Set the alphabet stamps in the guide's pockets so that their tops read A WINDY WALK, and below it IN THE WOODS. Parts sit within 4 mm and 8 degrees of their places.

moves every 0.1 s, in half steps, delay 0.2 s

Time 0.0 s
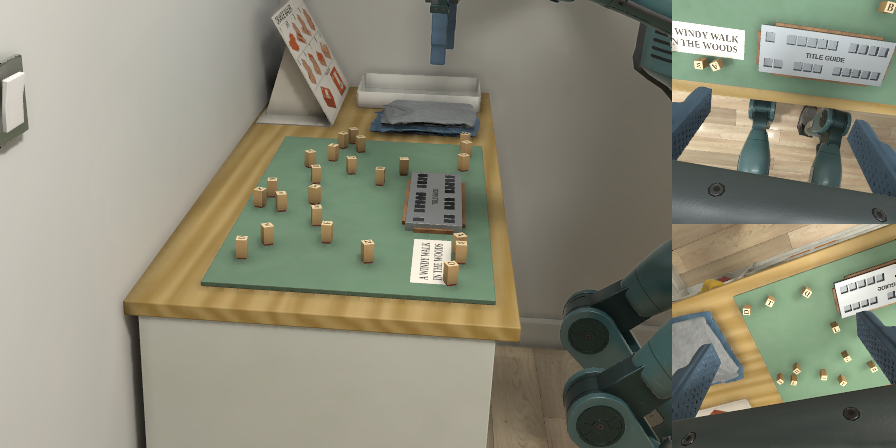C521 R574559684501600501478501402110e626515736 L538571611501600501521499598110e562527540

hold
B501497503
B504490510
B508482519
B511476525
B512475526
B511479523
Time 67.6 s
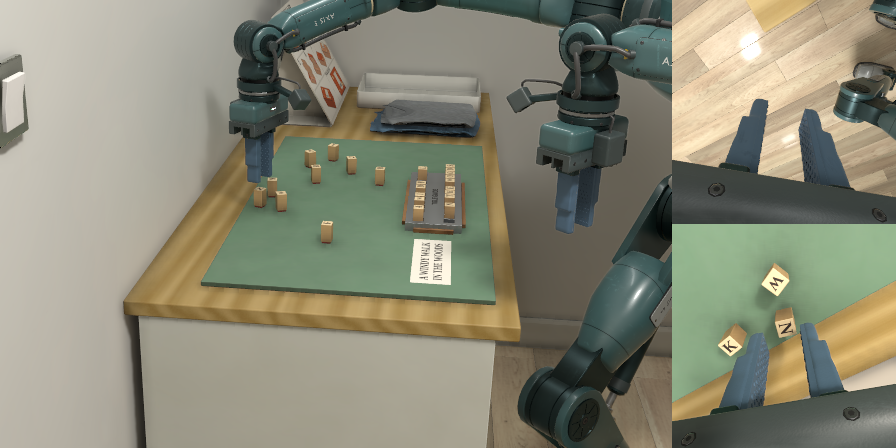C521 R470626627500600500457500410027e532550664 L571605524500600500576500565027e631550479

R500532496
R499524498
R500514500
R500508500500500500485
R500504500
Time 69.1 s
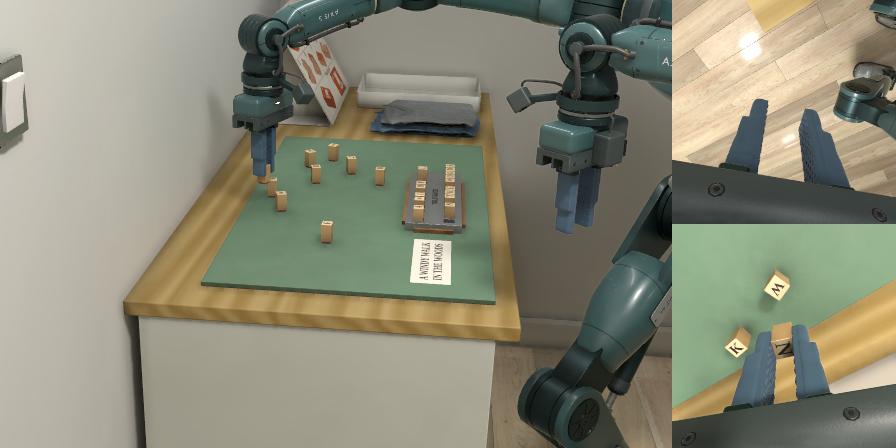C521 R474621626500600500450500413015e534550668 L571605524500600500576500565027e631550479

R608494502499560498500
R619500502499568498500
R625502501501570497500
R628502502501570497500
R625504501499568498500e557534543
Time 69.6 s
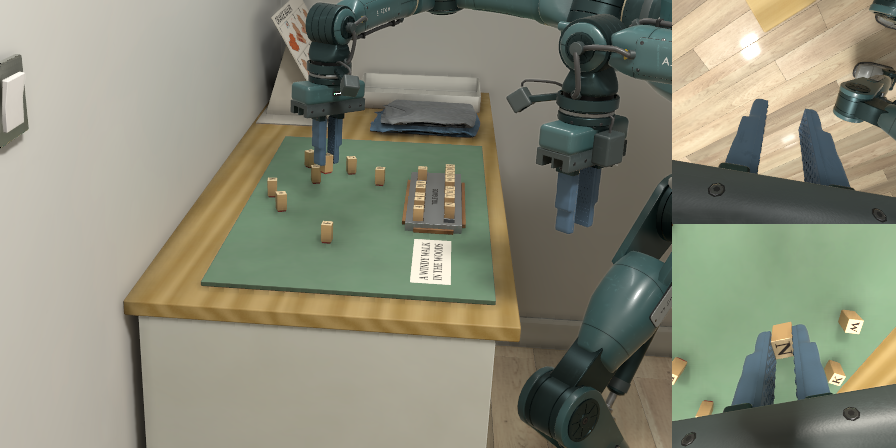C521 R500618626499600500415499448015e546555683 L571605524501600500576500565027e631550479

R614508502498564496500e550532533
R598516501498556496500e544526525
R574520501501540497500
R547518499499526498500
R522514500501514497500
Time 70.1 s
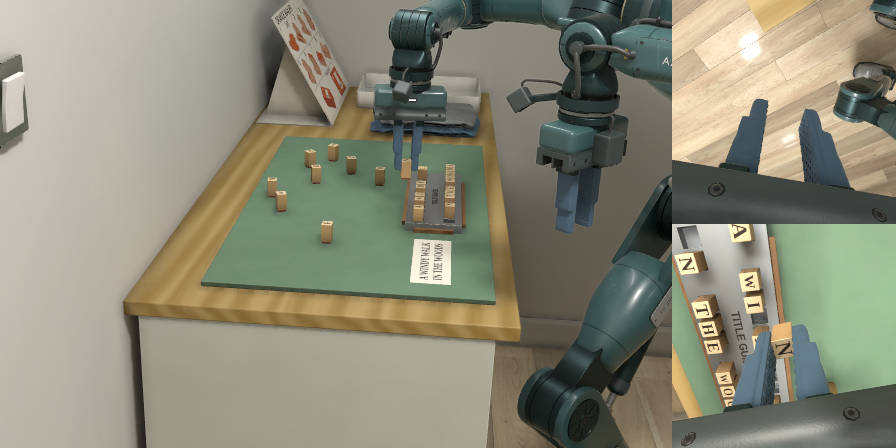C521 R531620625499600500400499503015e560563694 L571604524500600500576500565027e631550479

R506504499
hold
hold
R500520500
R499536498500498500500
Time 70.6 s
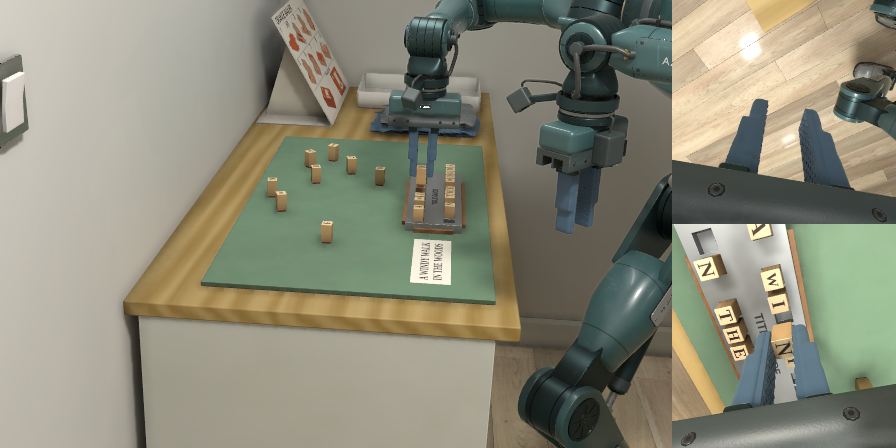C521 R535622625500600500401500512015e562563695 L571605524500600500576500565027e631550479

R499536498
R500530500
R500522500
R500516500
R500510500
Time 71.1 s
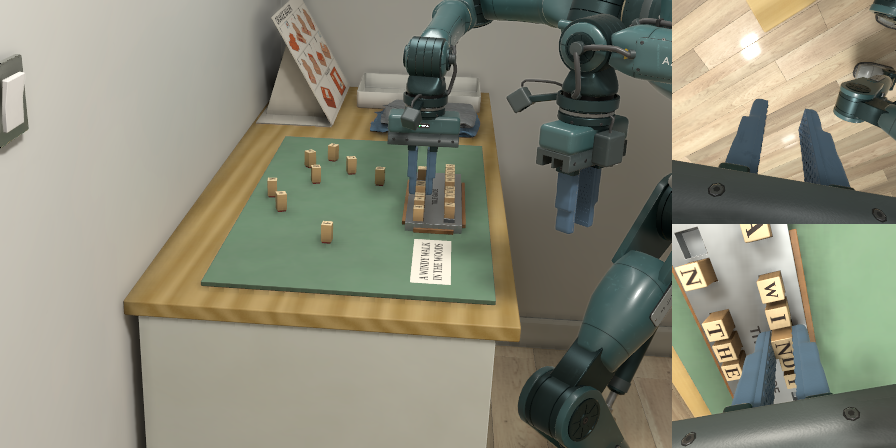C521 R535630625500600500401500511015e561562694 L571605524500600500576500565027e631550479

hold
R500502500
hold
hold
R500500500500500500512
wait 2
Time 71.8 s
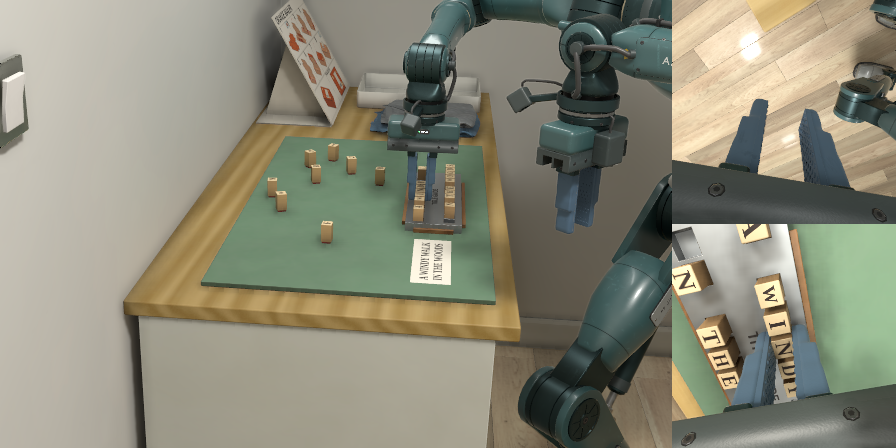C521 R535632625500600500401500511015e560561694 L571605524500600500576500565027e631550479

hold
R500488500
R500468500
R486458498500498500500
R461464497500494500500
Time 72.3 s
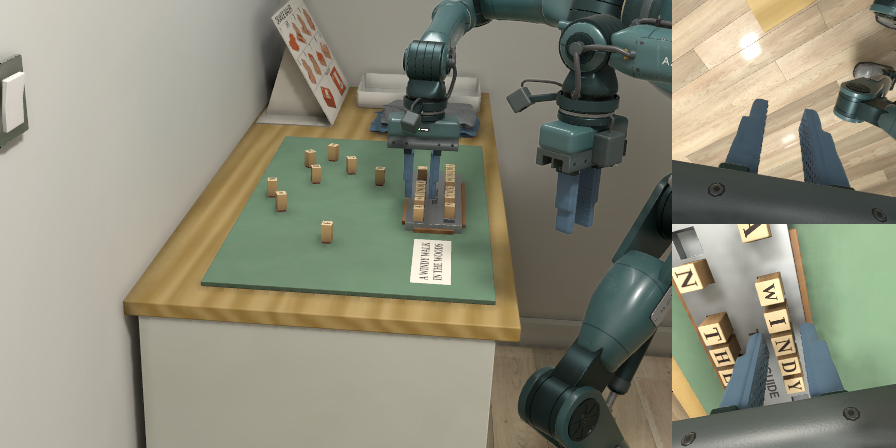C521 R535629625500600500401500511027e561562694 L571605524500600500576500565027e631550479

R433472495500488500500
R412478494500482500500
R400486491500480500500
R391494491498480501500
R389498492499480503500
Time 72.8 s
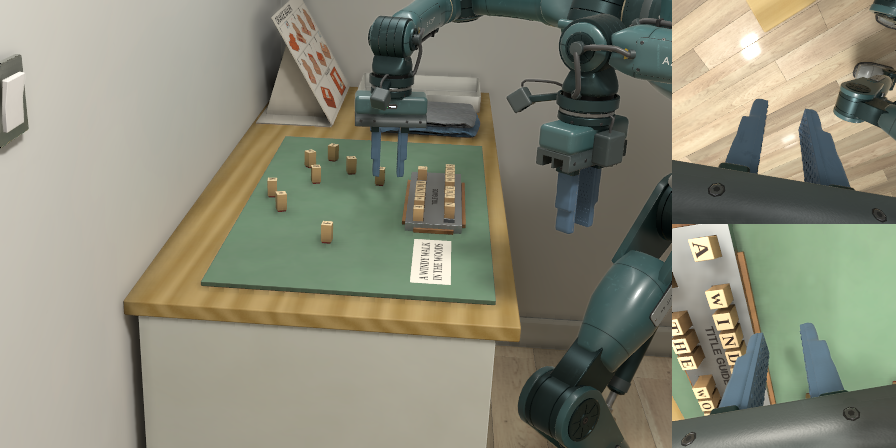C521 R516622624501600500400501498027e552558688 L571605524500600500576500565027e631550479

R388500490501480502500
R395504491501480502500
R405512493499482503500
R424518495498486501500
R446520495500490500500
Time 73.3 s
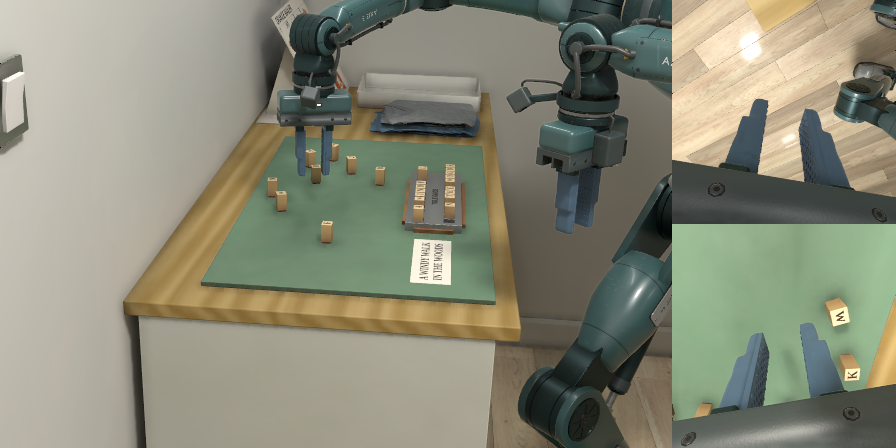C521 R489622622500600500402500481027e541552677 L571605524500600500576500565027e631550479

R471516496501494502500
R489508501
hold
hold
hold
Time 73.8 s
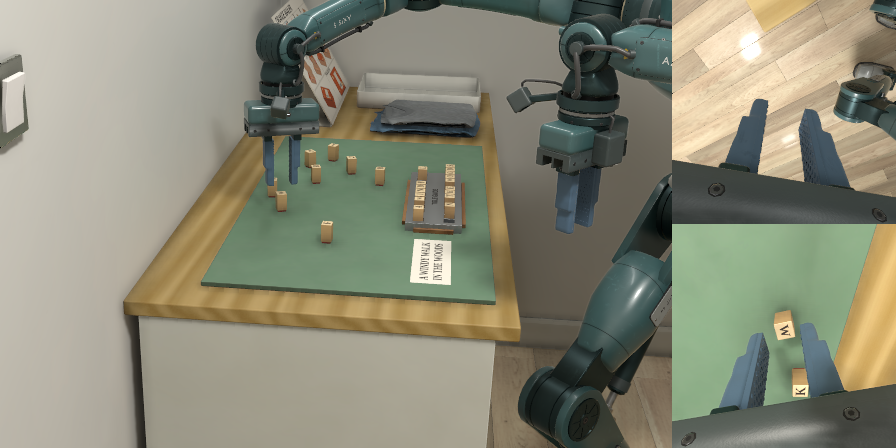C521 R479626622500600500403500474027e534551668 L571605524500600500576500565027e631550479

R500518500
R498534501500502500500
R498534501
R500524500
R502514499
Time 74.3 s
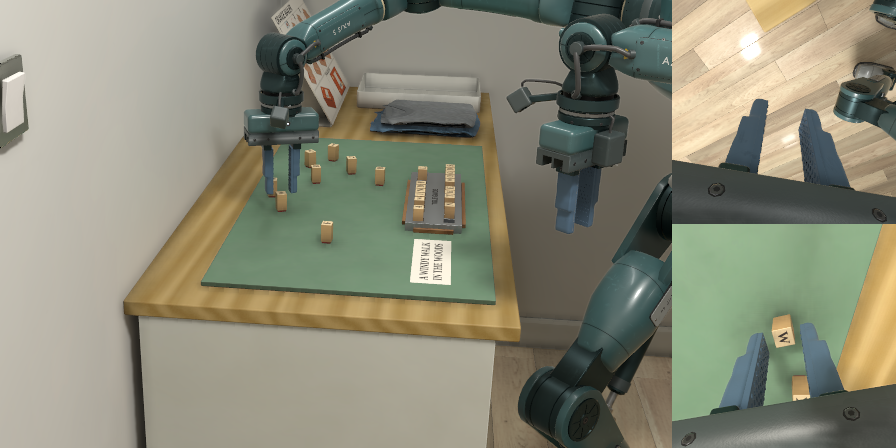C521 R479631622500600500403500475027e534552667 L571605524500600500576500565027e631550479

R500510500500500500485
hold
hold
hold
R500496500
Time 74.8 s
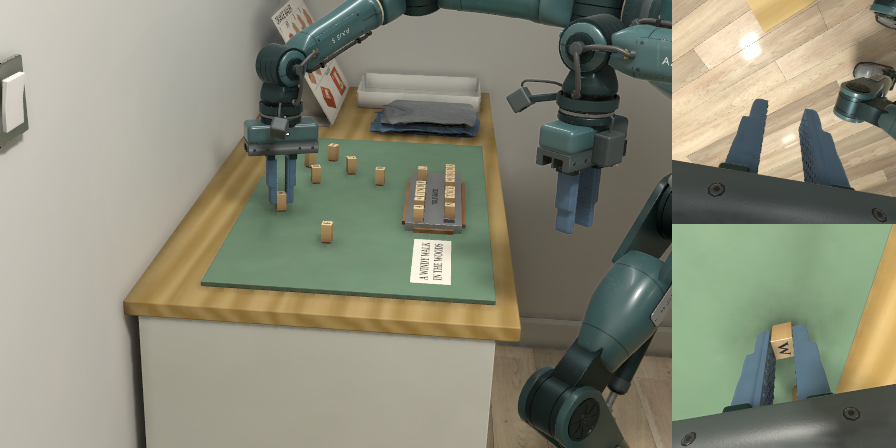C521 R479633622500600500403500475015e533552667 L571605524500600500576500565027e631550479

R501478502500500500496
R506458504500502500500
R528450511500506500500
R554450523500510500500
R582458535500514500500
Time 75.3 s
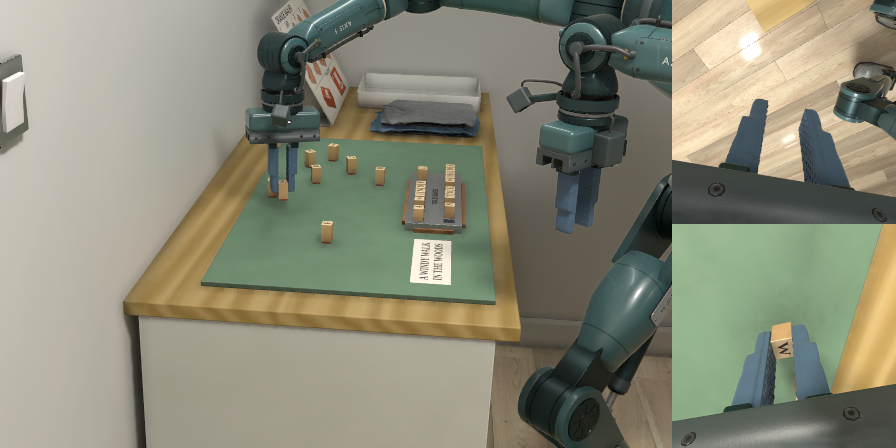C521 R481626623500600500403500477015e536551671 L571605524500600500576500565027e631550479

R601466542502518499500
R610480546501520497500e581542574
R615494548501520497500
R618502549499520498500
R616504550501520497500e606544557
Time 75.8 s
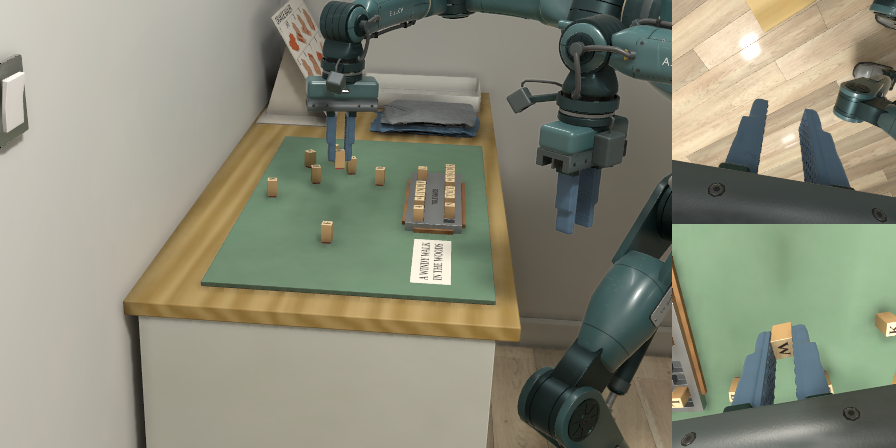C521 R505618632499600500400499492015e551557688 L571605524501600500576499565027e631550479

R604510544501520497500
R592516537501518497500
R568518529502512499500
R542518517502506499500e549510514
R520512508
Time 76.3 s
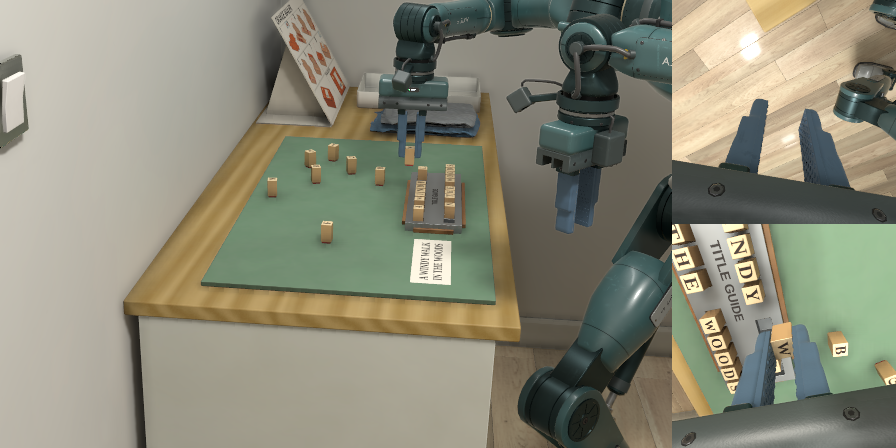C521 R535621644499600500401499510015e582568702 L571604524500600500576500565027e631550479

R507506501499502498500
hold
R500500500
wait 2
R499518498
R498534496
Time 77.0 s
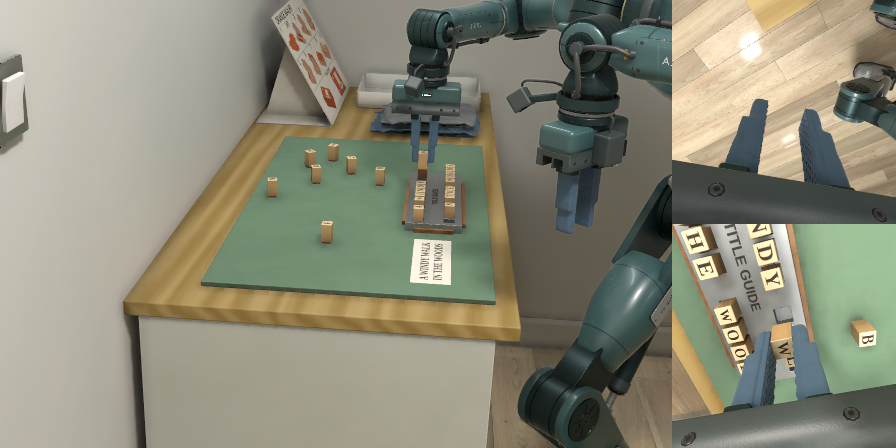C521 R538622645500600500401500512015e585569702 L571605524500600500576500565027e631550479

R499536498
R500530500e499504498
R500522500
R499516498
R500510500
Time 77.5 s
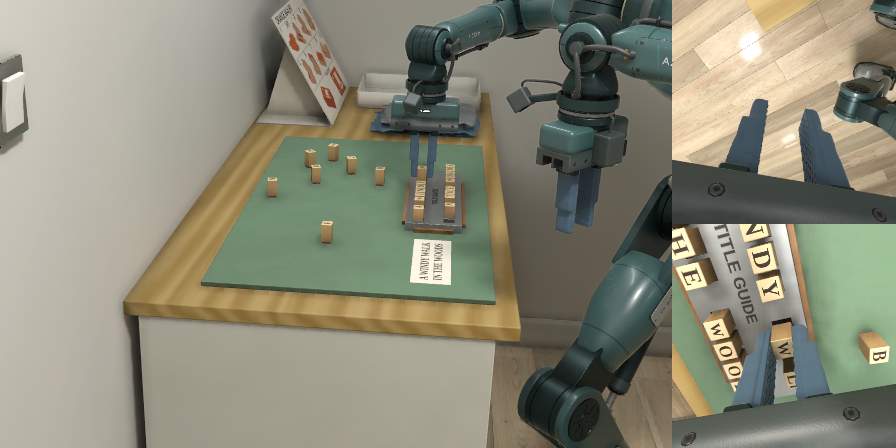C521 R537630644500600500401501512015e585569702 L571604524500600500576500565027e631550479

R498504501500498500512
hold
hold
hold
R502496499
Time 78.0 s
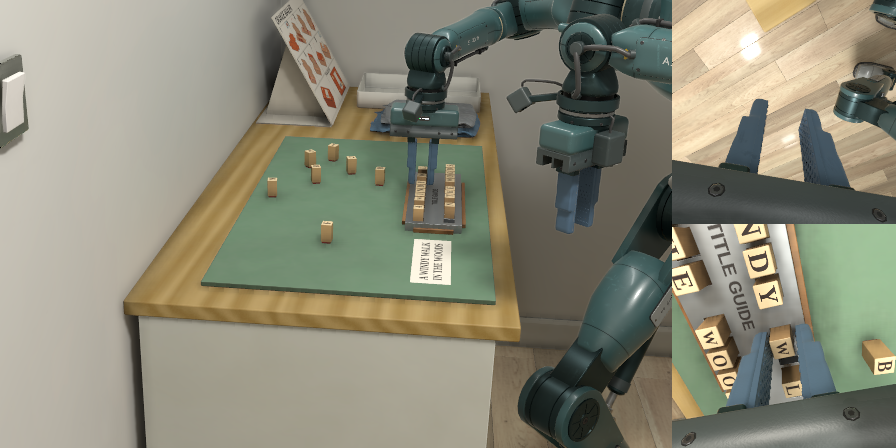C521 R537632644500600500401500511027e584568702 L571605524500600500576500565027e631550479

R502480499
R496462500
R470460497e477502494
R441468493500496500500e452498488
R412474490500494500500e427488478
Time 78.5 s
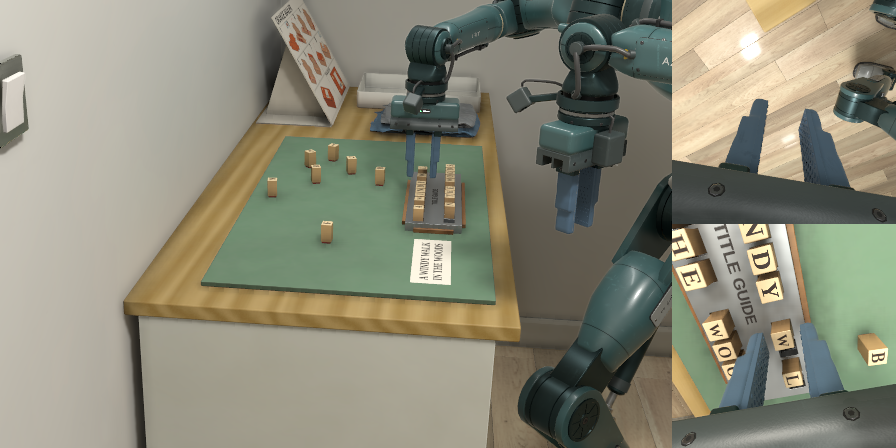C521 R536626644500600500401500511027e582568702 L571605524500600500576500565027e631550479

R394480488500492500500e414476471
R381488485500492500500e411472464
R377496485500492500500
R375498486499492503500
R378502487499492503500
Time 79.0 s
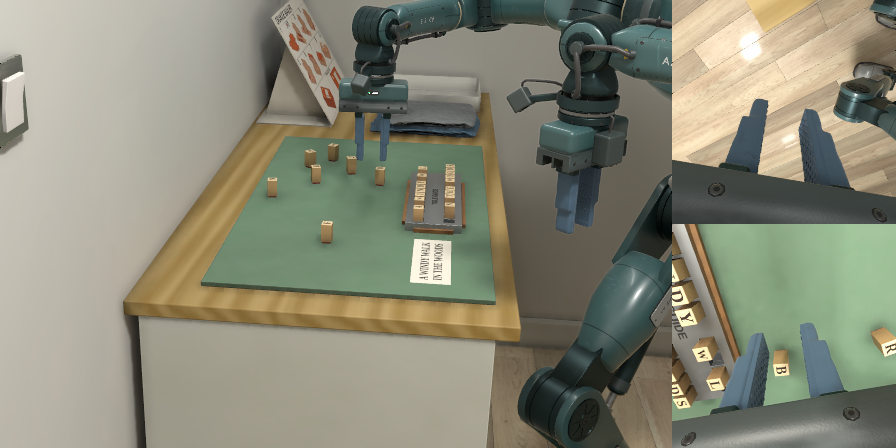C521 R512621642501600500400501505027e564564696 L571605524500600500576500565027e631550479

R389510488501492502500
R405516489501494502500
R429520492501496502500
R454522496501496502500
R478516500
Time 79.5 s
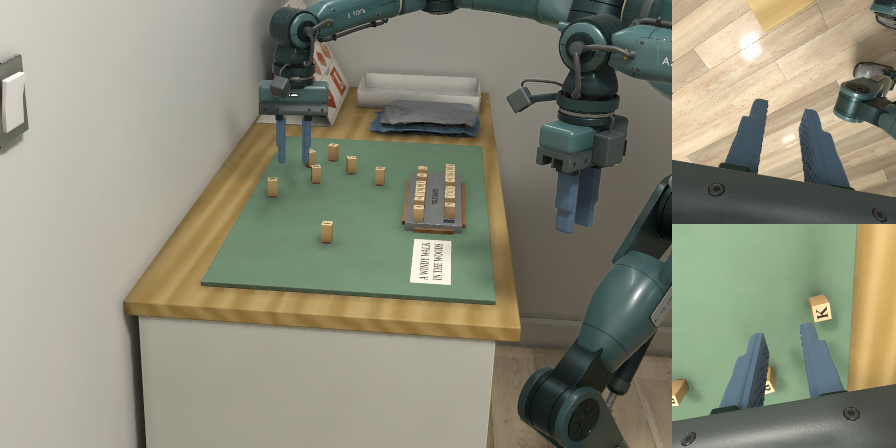C521 R481623639501600500400501498027e542553679 L571605524500600500576500565027e631550479

hold
hold
R500500500
R500504500
R500518500
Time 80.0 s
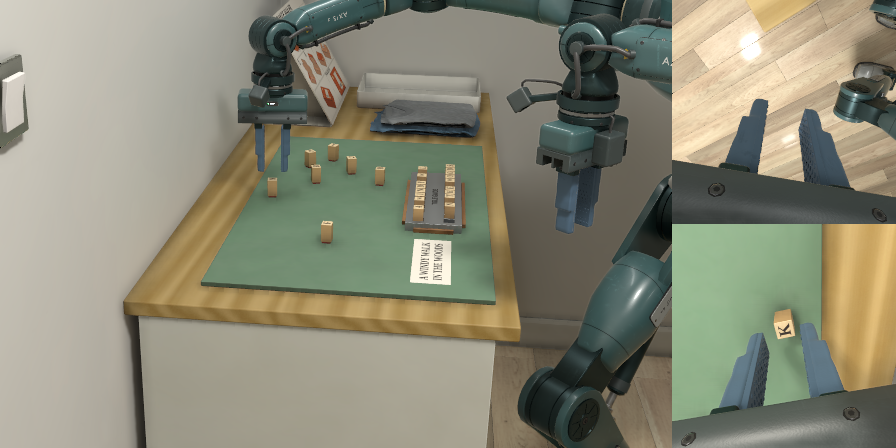C521 R475626639500600500400500497027e538552674 L571605524500600500576500565027e631550479

R501532502500502500500
R498532501
R500524500
R500516500
R500508500498500501485
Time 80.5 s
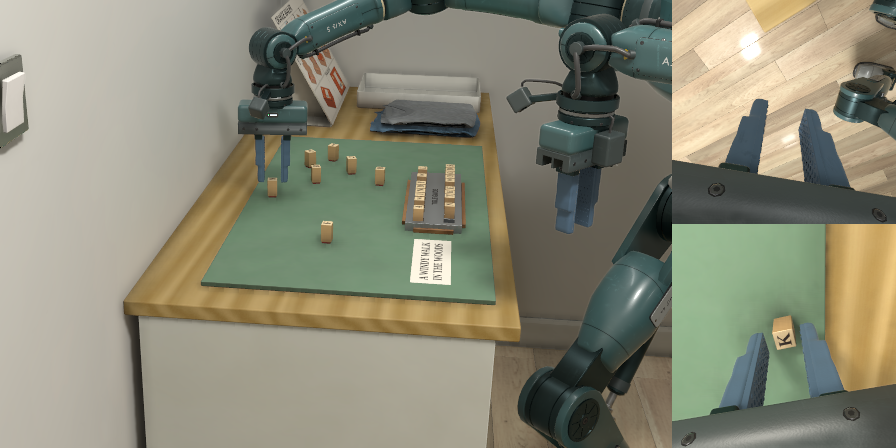C521 R475631639500600500400500498027e537553673 L571605524500600500576500565027e631550479

hold
hold
R500500500
R500498500
R501480502502500499496
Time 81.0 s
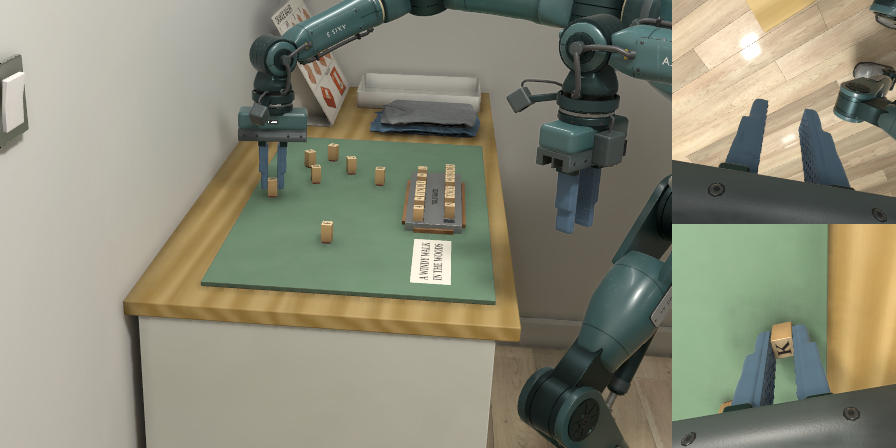C521 R475633639500600500400500497015e537553673 L571605524500600500576500565027e631550479

R504458503500504500500
R516450505500524500500
R532452511499546498500
R546456517499568498500
R557462521499586498500
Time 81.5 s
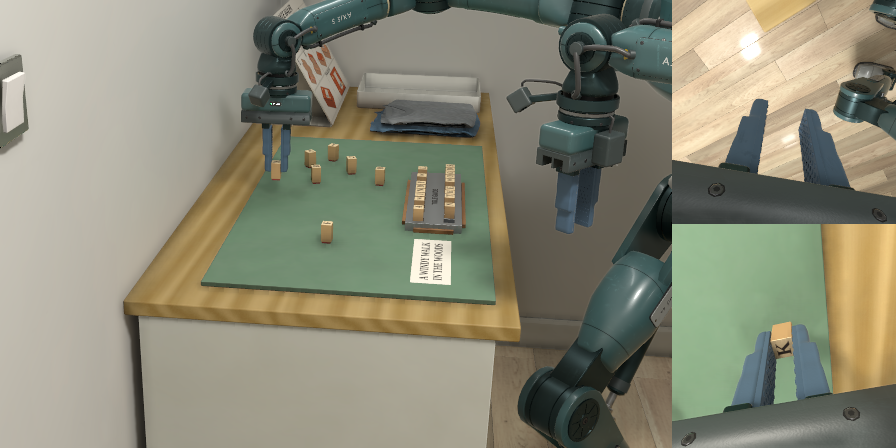C521 R477625640500600500401500510015e540553676 L571605524500600500576500565027e631550479

R564478522501596497500
R567494523501600497500
R570502524499602498500e553526541
R569502522499600498500e553530536
R567502523499600498500e557528534
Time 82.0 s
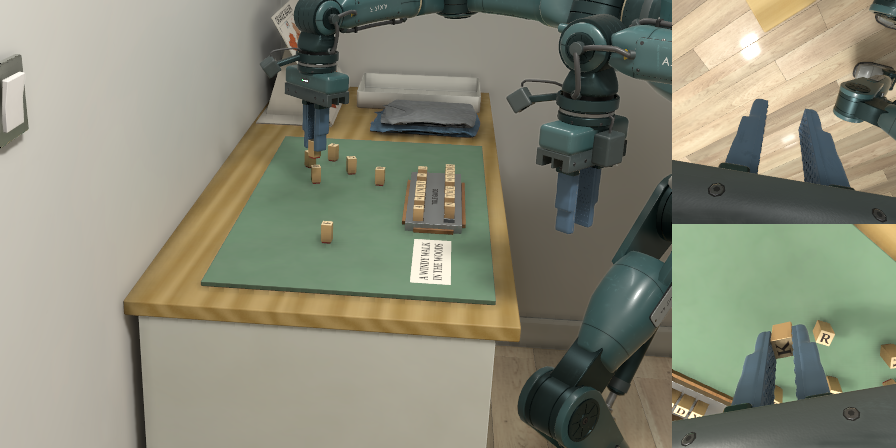C521 R496618646499600500450499587015e556559691 L571605524500600500576500565027e631550479

R567502523499600498500e557524530
R568500525498602496500e561524528
R567500523499602498500e561524524
R567500523499600498500e563526520
R567500523499600498500e567524518
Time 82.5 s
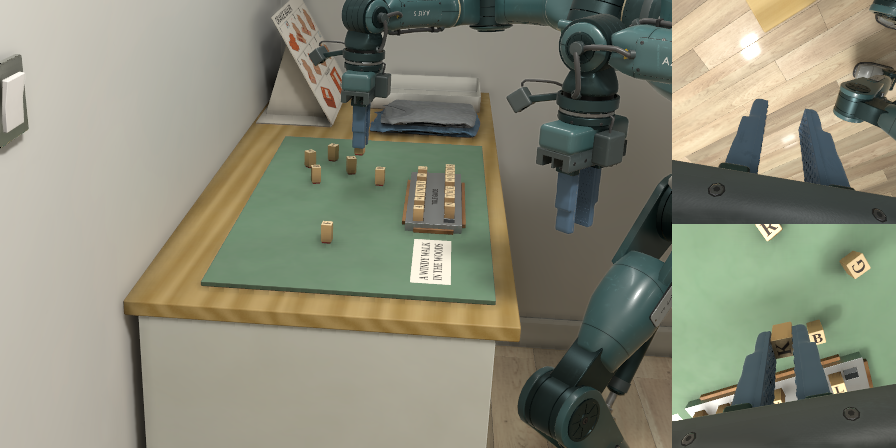C521 R513618651500600500534500594015e569565698 L571605524500600500576500565027e631550479

R567502523499602498500e571520517
R567504523499600498500e571516512
R561512519499590498500e563494511
R551518517499578498500e555492507
R537518513499556498500e544502503
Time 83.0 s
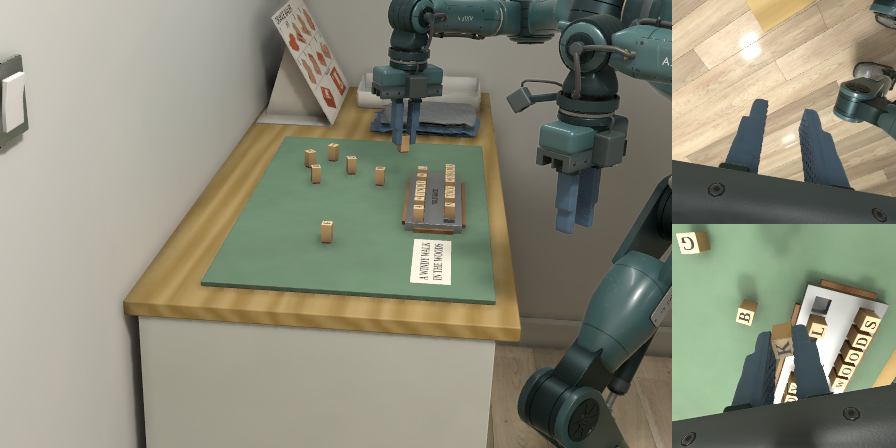C521 R532619657499600500596501527015e589571703 L571605524500600500576500565027e631550479

R524514508499536498500e530506501
R511508504499518498500e513504500
R503502501500506500500
hold
hold
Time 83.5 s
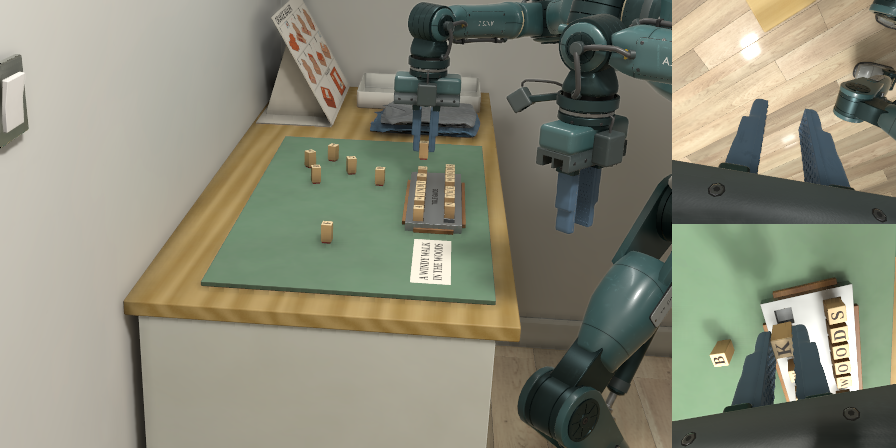C521 R539622659500600500599500489015e599571704 L571604524500600500576500565027e631550479

R500518500
R499536498
R499538498
R500530500
R500522500e502508499
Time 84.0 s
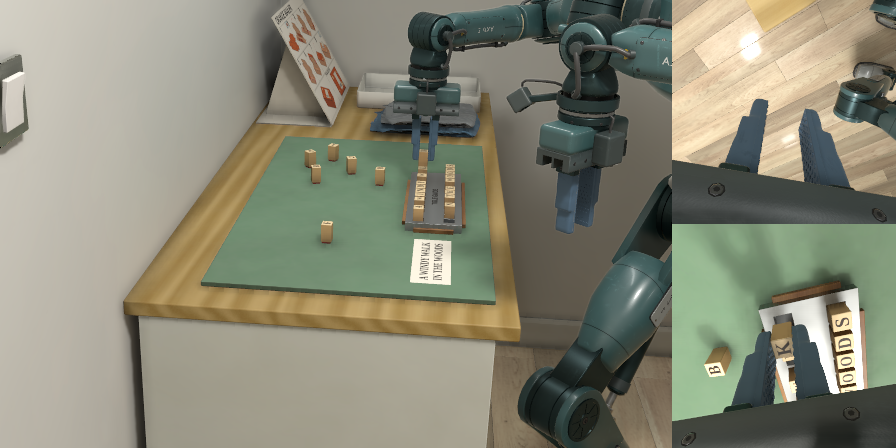C521 R539627659500600500599500488015e599571704 L571605524500600500576500565027e631550479

R500516500
R500508500
R500504500500500500512
hold
hold
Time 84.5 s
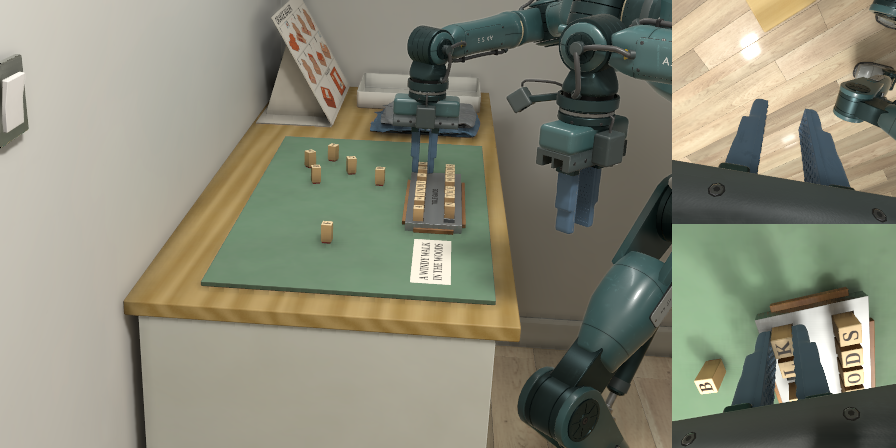C521 R539632659500600500599500489017e599572703 L571605524500600500576500565027e631550479

R500500500
R500496500
R500480500
R496462502500502500500
R472460511500514500500e479500497
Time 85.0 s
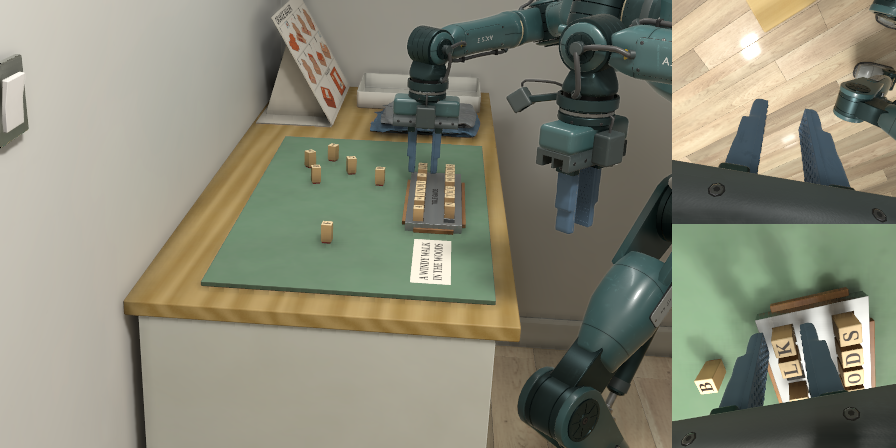C521 R539630659500600500599500489027e599571703 L571605524500600500576500565027e631550479

R440466523500528500500e458504496
R409474533499542498500e437498495
R389480541499554498500e421494490
R378488547500560500500e413492482
R376498548500560500500e413486478
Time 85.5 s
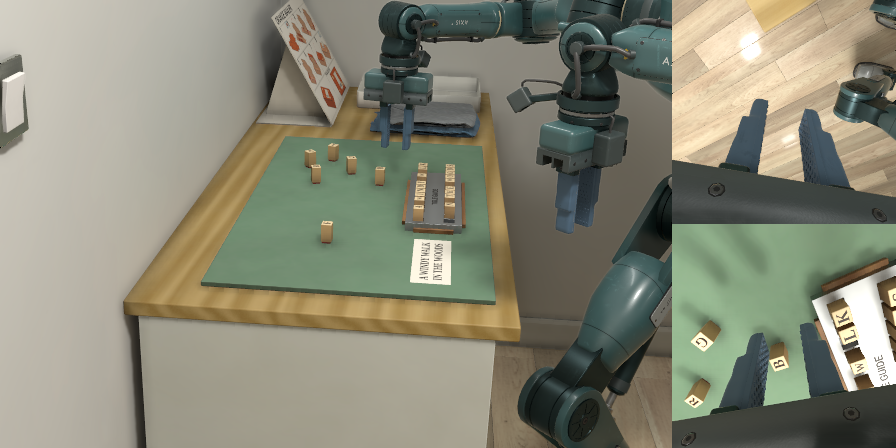C521 R524622665501600500593499464027e591571703 L571604524500600500576500565027e631550479

R385508543500556500500e419480475
R400514538501548502500e427478474
R427520529501536502500
R452520519501524502500
R476514510
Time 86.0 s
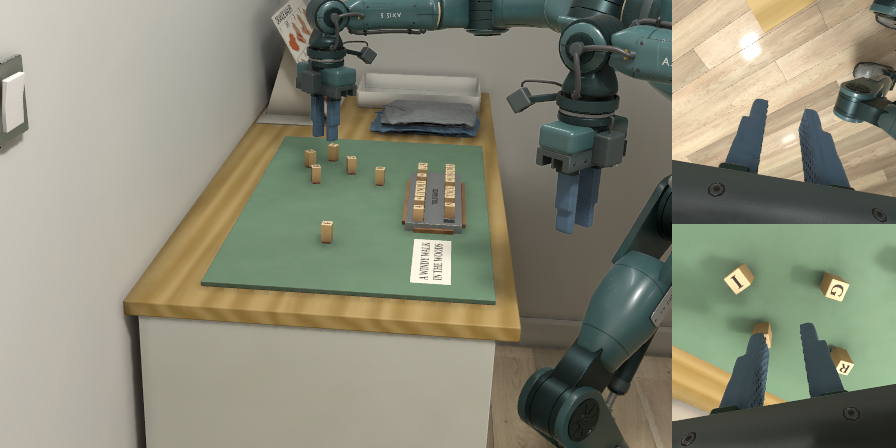C521 R494623677501600499564499423027e568567697 L571605524500600500576500565027e631550479

R493506504501502502500
R501502502
hold
hold
hold
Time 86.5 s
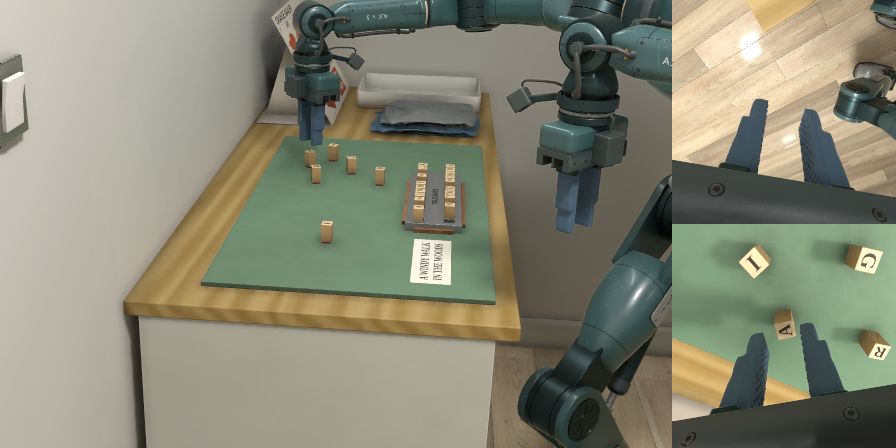C521 R490625679500600500558500419027e563565695 L571605524500600500576500565027e631550479

R499518498
R498534496
R499532498
R500522500
R500516500
R499508498500500500485
